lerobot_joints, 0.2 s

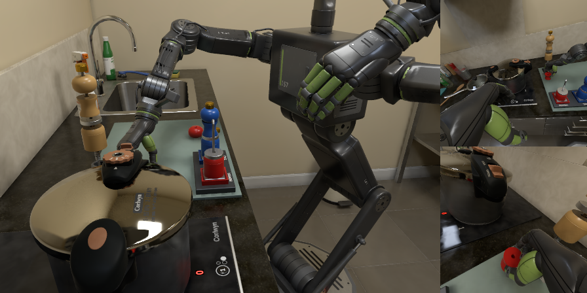R joints 101 11 -117 74 89 -31 60, 596 69 58, -11 33 -94, 96 29 -1, 14, tips 15 27 124, 15 67 125, 6 43 70, -10 40 62, -21 40 56. L joints 71 101 -33 115 115 -80 31, 336 370 298, 0 -38 -92, -100 0 0, 70, tips 15 -4 124, 21 -89 125, 4 -89 125, -13 -90 122, -27 -92 108. Torso joints 429. Base. Camera 747 791 487, -40 -80 -44, -89 45 0
{"right_j1.pos": 101.5, "right_j2.pos": 11.1, "right_j3.pos": -116.8, "right_j4.pos": 73.9, "right_j5.pos": 89.2, "right_j6.pos": -31.4, "right_j7.pos": 60.1, "right_grip.pos": 14, "right_thumb_x.pos": 15.3, "right_thumb_y.pos": 26.8, "right_thumb_z.pos": 123.7, "right_index_x.pos": 14.7, "right_index_y.pos": 67.4, "right_index_z.pos": 124.8, "right_middle_x.pos": 6.5, "right_middle_y.pos": 43.5, "right_middle_z.pos": 70.2, "right_ring_x.pos": -9.6, "right_ring_y.pos": 40.3, "right_ring_z.pos": 62.3, "right_little_x.pos": -20.8, "right_little_y.pos": 39.9, "right_little_z.pos": 55.9, "left_j1.pos": 71.4, "left_j2.pos": 101.2, "left_j3.pos": -32.8, "left_j4.pos": 115.4, "left_j5.pos": 115.2, "left_j6.pos": -80.1, "left_j7.pos": 30.8, "left_grip.pos": 73, "left_thumb_x.pos": 15.2, "left_thumb_y.pos": -3.7, "left_thumb_z.pos": 124.4, "left_index_x.pos": 20.8, "left_index_y.pos": -89.3, "left_index_z.pos": 125.2, "left_middle_x.pos": 4.0, "left_middle_y.pos": -89.1, "left_middle_z.pos": 125.0, "left_ring_x.pos": -12.8, "left_ring_y.pos": -89.8, "left_ring_z.pos": 121.8, "left_little_x.pos": -27.4, "left_little_y.pos": -92.0, "left_little_z.pos": 108.2, "t1.pos": 429.1, "forward.pos": 0.0, "left.pos": 0.0, "turn_left.pos": 0.0}

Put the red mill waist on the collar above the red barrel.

{"right_j1.pos": 104.5, "right_j2.pos": 13.7, "right_j3.pos": -113.6, "right_j4.pos": 78.4, "right_j5.pos": 93.3, "right_j6.pos": -34.3, "right_j7.pos": 54.4, "right_grip.pos": 0, "right_thumb_x.pos": 17.4, "right_thumb_y.pos": 49.8, "right_thumb_z.pos": 116.0, "right_index_x.pos": 18.5, "right_index_y.pos": 43.3, "right_index_z.pos": 116.1, "right_middle_x.pos": 6.5, "right_middle_y.pos": 43.5, "right_middle_z.pos": 67.2, "right_ring_x.pos": -9.6, "right_ring_y.pos": 40.3, "right_ring_z.pos": 59.3, "right_little_x.pos": -20.6, "right_little_y.pos": 39.9, "right_little_z.pos": 54.7, "left_j1.pos": 71.5, "left_j2.pos": 101.3, "left_j3.pos": -32.9, "left_j4.pos": 115.5, "left_j5.pos": 115.3, "left_j6.pos": -80.0, "left_j7.pos": 30.8, "left_grip.pos": 74, "left_thumb_x.pos": 15.4, "left_thumb_y.pos": -3.2, "left_thumb_z.pos": 124.4, "left_index_x.pos": 20.9, "left_index_y.pos": -89.2, "left_index_z.pos": 125.2, "left_middle_x.pos": 4.0, "left_middle_y.pos": -88.9, "left_middle_z.pos": 125.0, "left_ring_x.pos": -12.8, "left_ring_y.pos": -89.7, "left_ring_z.pos": 121.8, "left_little_x.pos": -27.4, "left_little_y.pos": -92.2, "left_little_z.pos": 108.6, "t1.pos": 429.3, "forward.pos": 0.2, "left.pos": 0.2, "turn_left.pos": 0.0}
